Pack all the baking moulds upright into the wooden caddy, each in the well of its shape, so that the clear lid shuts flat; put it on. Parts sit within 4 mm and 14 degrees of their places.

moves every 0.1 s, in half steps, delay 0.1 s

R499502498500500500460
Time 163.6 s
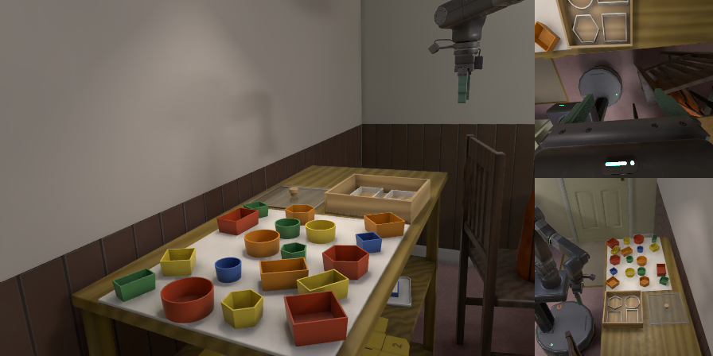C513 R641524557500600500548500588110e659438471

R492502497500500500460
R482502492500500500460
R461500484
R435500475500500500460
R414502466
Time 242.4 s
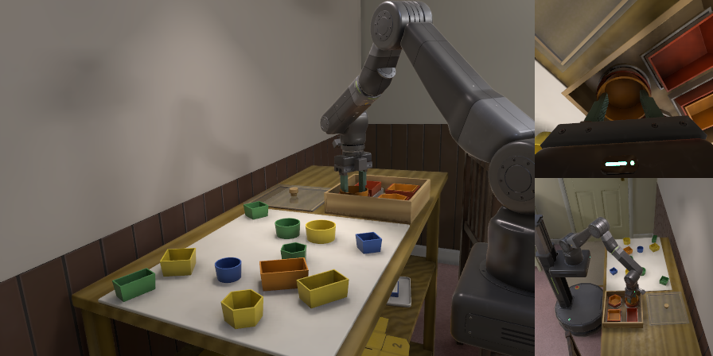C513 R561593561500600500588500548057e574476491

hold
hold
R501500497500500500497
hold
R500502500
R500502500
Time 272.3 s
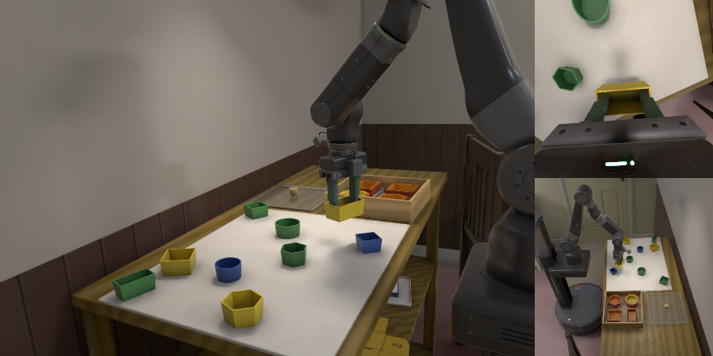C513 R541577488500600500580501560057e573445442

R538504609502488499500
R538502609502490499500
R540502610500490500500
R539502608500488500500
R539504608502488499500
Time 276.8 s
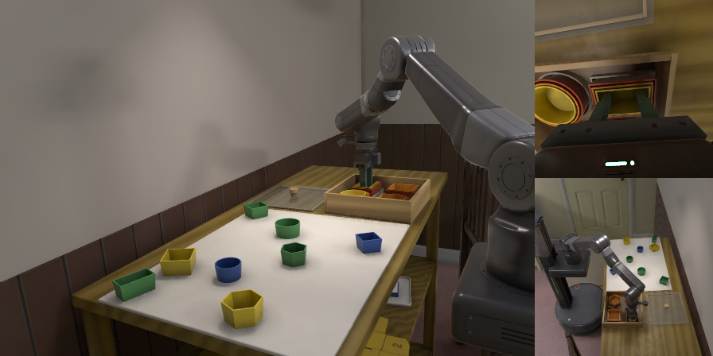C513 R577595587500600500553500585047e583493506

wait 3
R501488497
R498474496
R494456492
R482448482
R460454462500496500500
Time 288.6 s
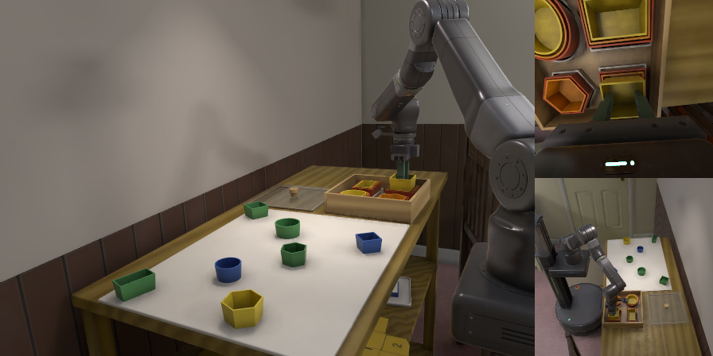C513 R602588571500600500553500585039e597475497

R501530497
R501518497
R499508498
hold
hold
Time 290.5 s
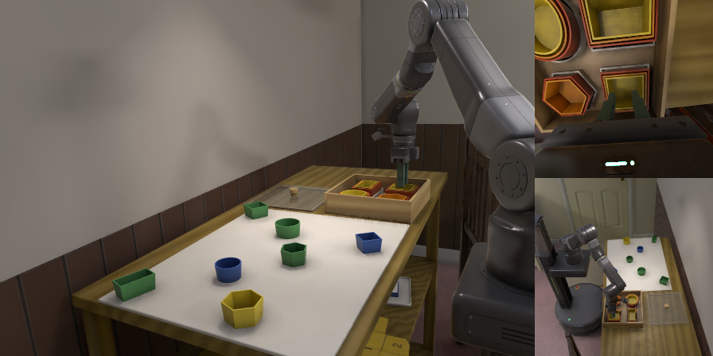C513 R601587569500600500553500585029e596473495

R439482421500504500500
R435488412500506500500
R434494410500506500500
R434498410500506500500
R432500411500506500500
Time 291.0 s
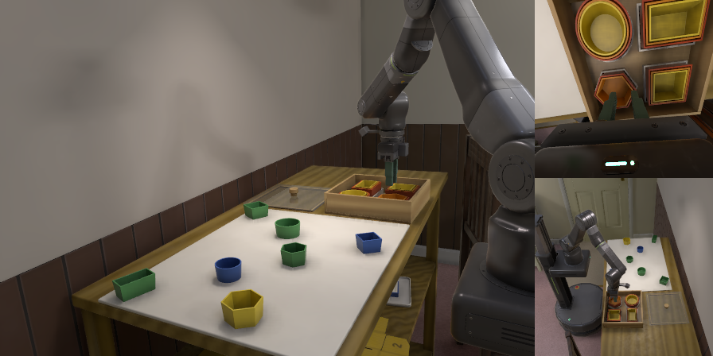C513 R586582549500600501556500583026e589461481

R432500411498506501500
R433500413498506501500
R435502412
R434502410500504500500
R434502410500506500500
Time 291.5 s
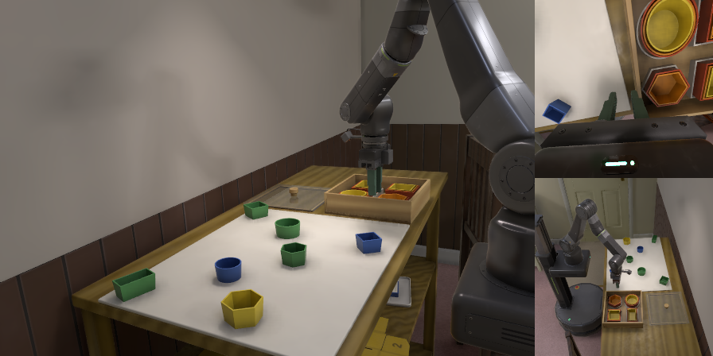C513 R568581526500600500560500580026e580453467

R432500411498506501500
R433500413498506501500
R435502412498506501500
R435502412500506500500
R433502413500506500500
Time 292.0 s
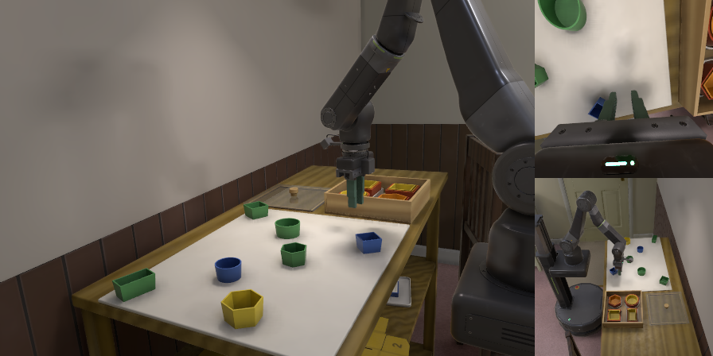C513 R550581502500600500564500577026e573449452

R433502413499506503500
R435502412499506503500
R435500412498504501500
R432502411498504501500
R433502413498506501500
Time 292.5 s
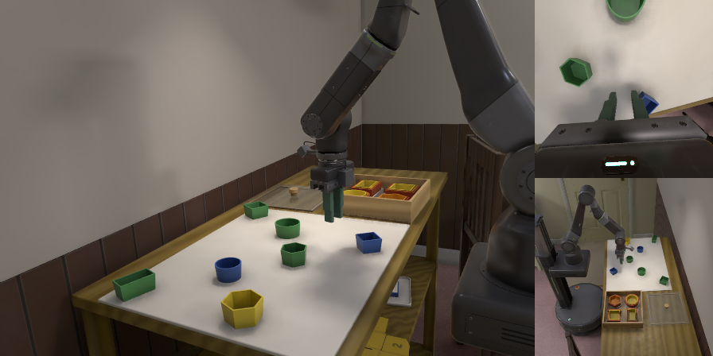C513 R532581478500600501568499573026e566447439

R433502413500506500500
R433502413500506500500
R433502413498506501500
R433502413498506501500
R433502413498506501500
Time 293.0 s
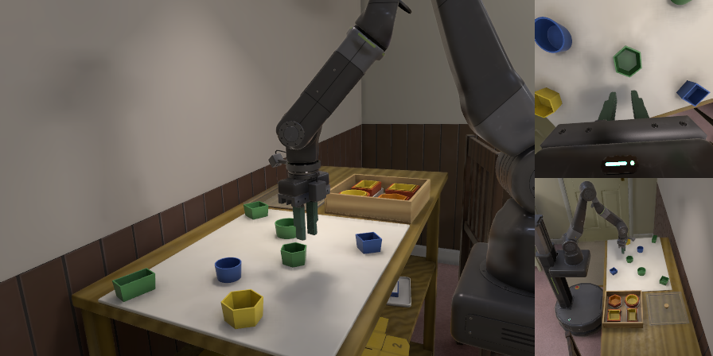C513 R514581455501600501572499569026e559448426

R433502413498504501500
R433504413498504501500
R433508413498506501500
R434514415498506501500
R438520419501506502500
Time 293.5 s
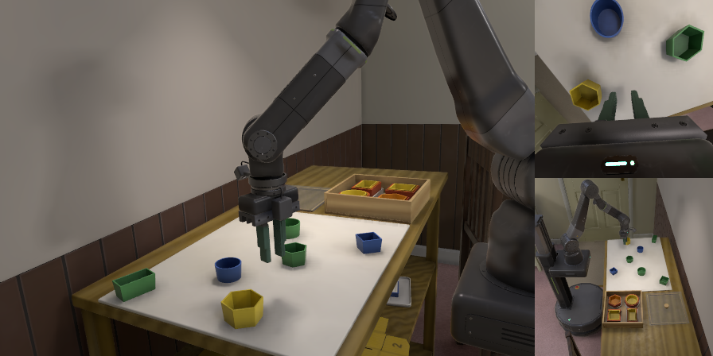C513 R496582431501600500576499566026e551452414

R449528432501506502500
R462534448498506501500
R476532472
R489524488498502501500
R498514496
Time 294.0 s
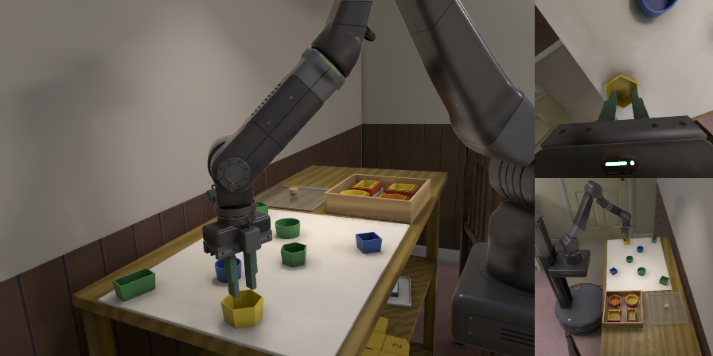C513 R483589415500600500579499562026e541459405

hold
hold
hold
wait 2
R504502503
hold
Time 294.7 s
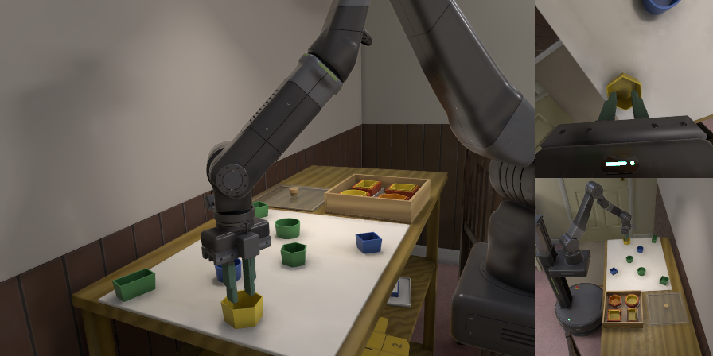C513 R483591415500600500579500561026e540460405

hold
hold
R503512501
R503522501
R503528501
R500526500
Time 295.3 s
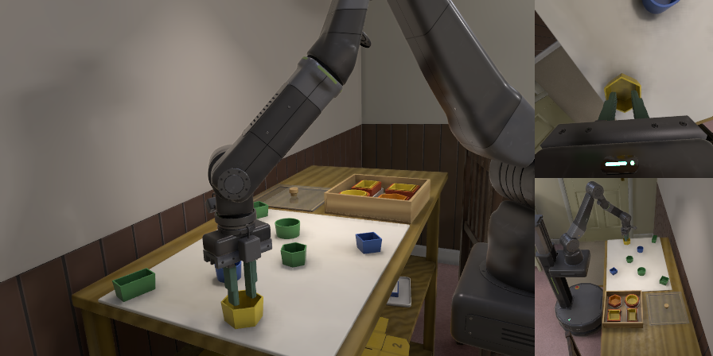C513 R483593415500600500579500561026e538461405

R500520500
R500512500500500500513
R503506501
hold
hold
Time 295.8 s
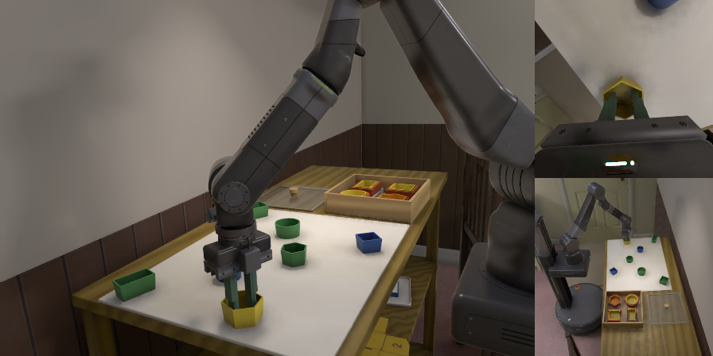C513 R483597415500600500579500561026e536464405

hold
hold
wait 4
R500488500
R500472500
R504448503
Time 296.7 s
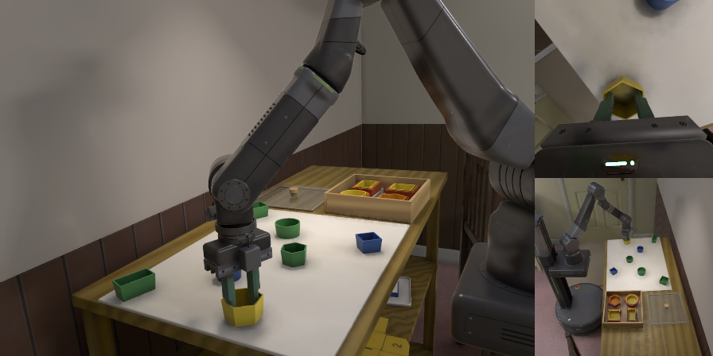C513 R483596415500600500579500561037e536463405

R509430509
R527432531
R546448555500502500500
R561466575
R568478584500504500500
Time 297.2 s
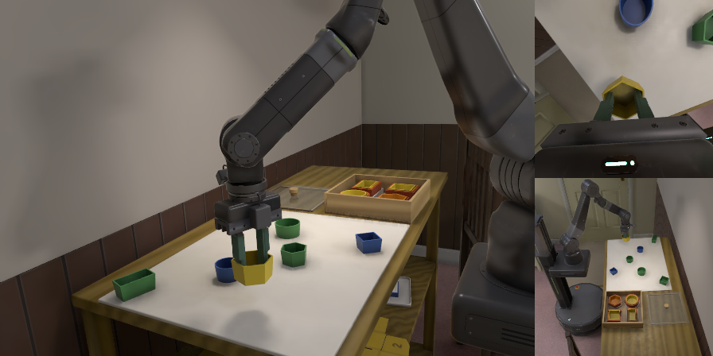C513 R490580423500600500580500561037e548453409

R571488590
R571494590502504499500
R572498589
R572500589502502499500
R571502590500504500500
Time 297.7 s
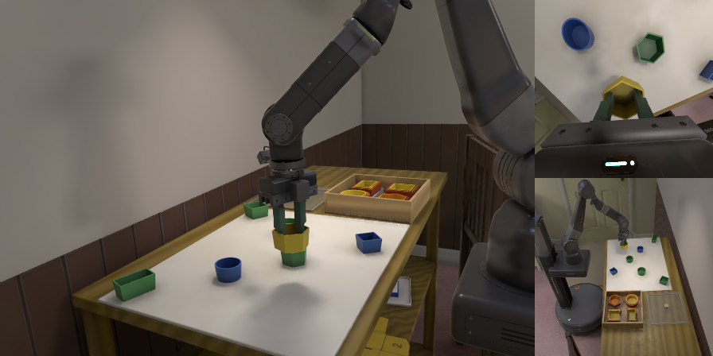C513 R509577447500600500581500558037e560447421

R571502590
R572502589502504499500
R571500590
R571502590502502499500
R571502590500504500500
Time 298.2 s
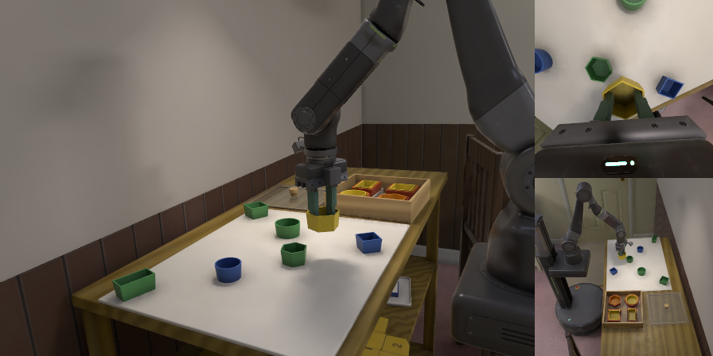C513 R526577469500600500583500556037e567445432

R571502590
R571502591502502499500
R571502591502504499500
R571502590
R571502590502502499500
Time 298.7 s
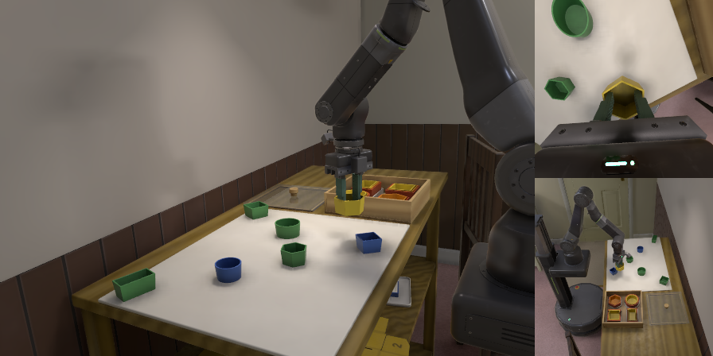C513 R547577495499600499585501553037e574445445

R571502590501504497500
R571500591
R570500592502502499500
R571502590502504499500
R571504590
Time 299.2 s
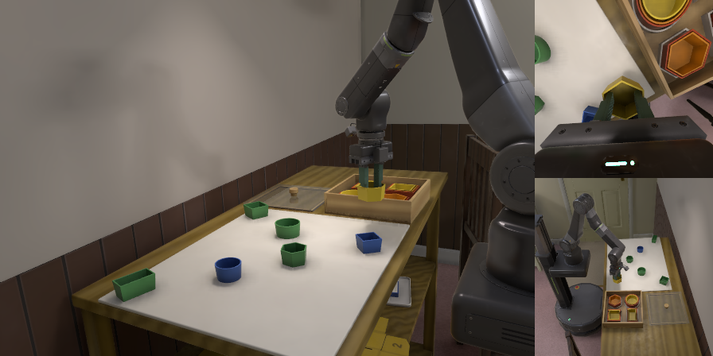C513 R566577519500600500586501551037e581449459

R570506588502502499500
R567506587502504499500
R559508575
R550512562500504500500
R533514539
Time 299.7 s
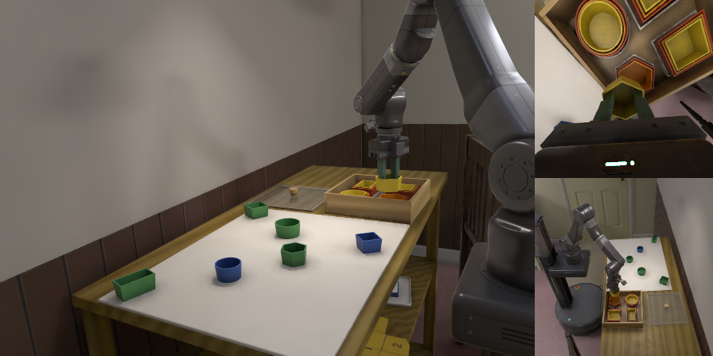C513 R583578541500600500588500548037e588455474

R518514522
R506508508
hold
hold
hold
hold
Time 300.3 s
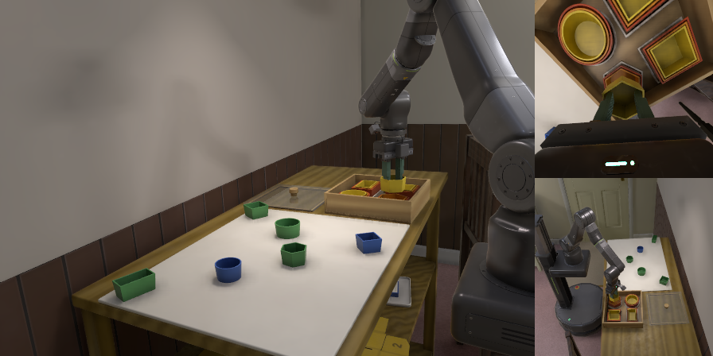C513 R587581546500600500588500547037e590459479

hold
R498502496
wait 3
R499512498
R499526498
R499542498
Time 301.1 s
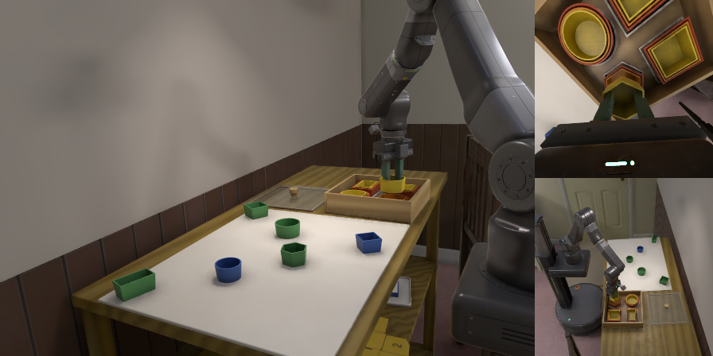C513 R587581546500600500588500547037e589459479

R499548498
R501546497
R501540497
R500528500
R500518500
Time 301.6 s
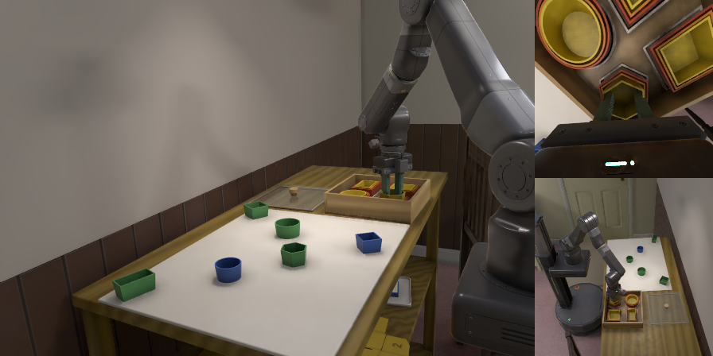C513 R587593546500600500588500547037e588465485

R500508500
R501504497
hold
R499500498500500500490
R499502498
hold
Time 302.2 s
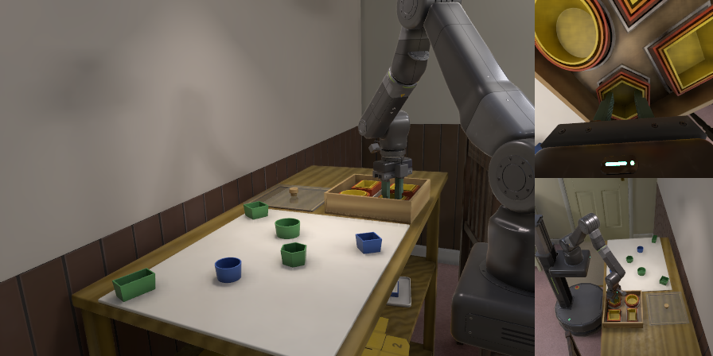C513 R587595546500600500588500547037e587466486

hold
hold
hold
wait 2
R502490499
R499476498
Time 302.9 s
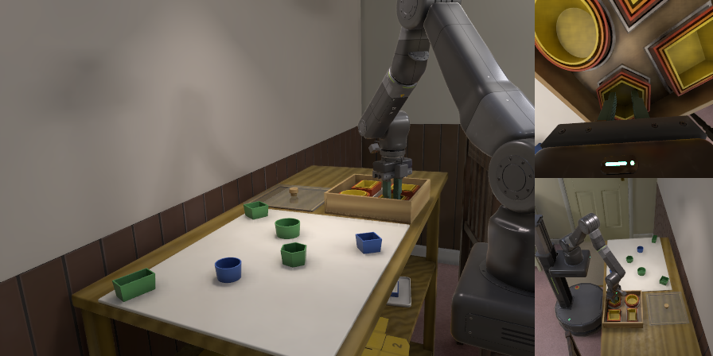C513 R587595546500600500588500547027e587466486

R494458496
R485448492
R459456481
R430470468
R410482461
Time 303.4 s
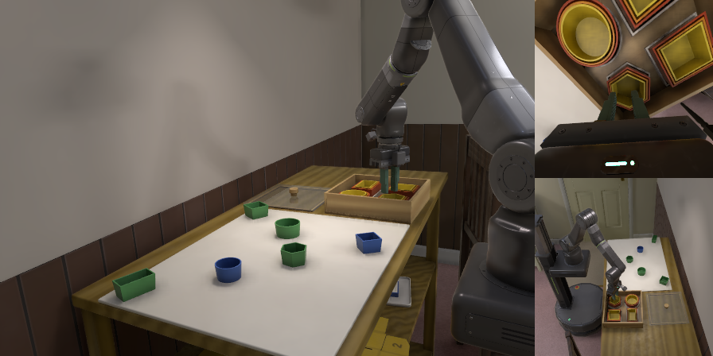C513 R582585544500600500588500547027e587460480

R406488456
R403494455500500500500
R401496456
R401500456
R403502455
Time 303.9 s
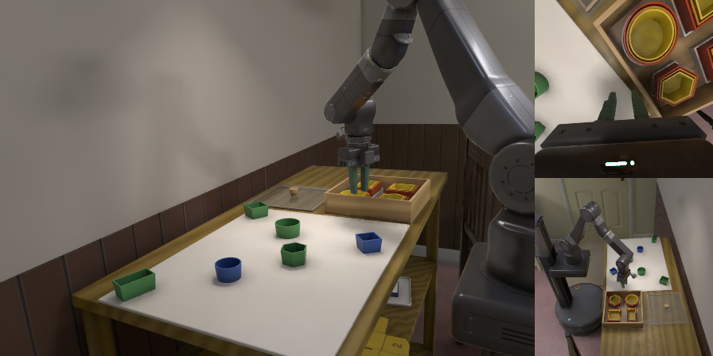C513 R560582534500600500588500547027e575457470

R403502455
R401502456
R402506458
R404510457
R404514457
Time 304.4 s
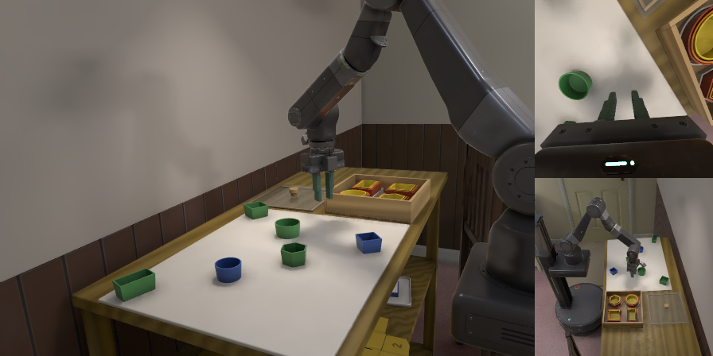C513 R531582521500600500588500547027e562459463

R409522459
R426530466
R447536475
R470532486
R486524494
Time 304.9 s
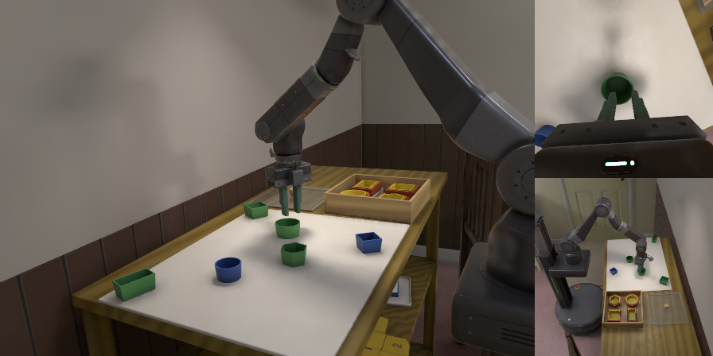C513 R509588512501600500588500547027e549465460

hold
R502504499
R502502499
hold
hold
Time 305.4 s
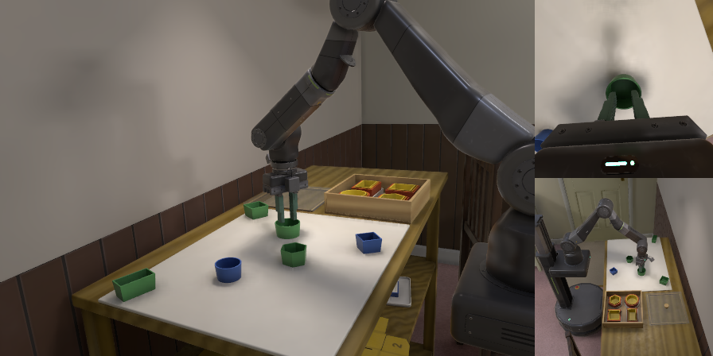C513 R507591511500600500588500547027e547467460

hold
R502500499
R503500501
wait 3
R502512499
R501522497
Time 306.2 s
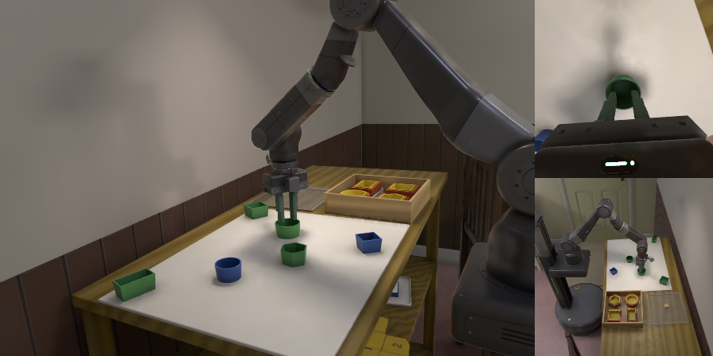C513 R507591511500600500588500547027e547467460

R501528497
R499526498
R500520500
R500510500500500500509
R502504499
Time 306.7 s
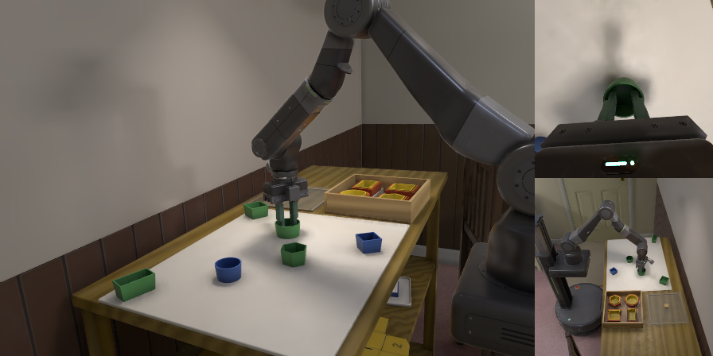C513 R507597511500600500588500547027e545470462

hold
R502502499
hold
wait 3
R502490499
R502476499
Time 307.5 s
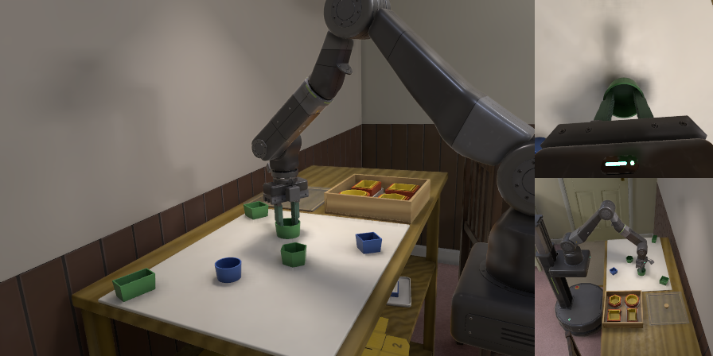C513 R507598511500600500588500547035e545470462

R502452499
R505434504
R523434519
R544446538
R562462556
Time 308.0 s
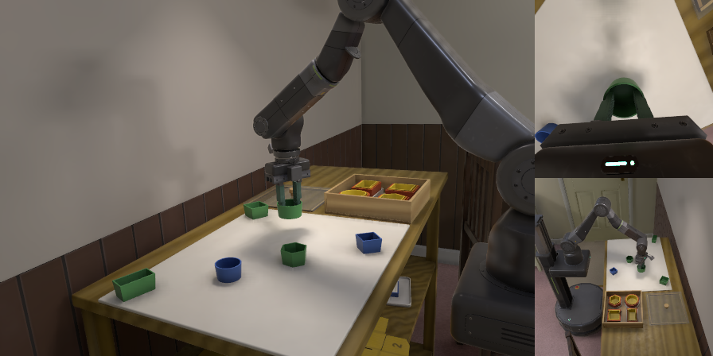C513 R511583514500600500588500547035e551464459

R572474566
R579486572
R579492572
R579498572
R579500572
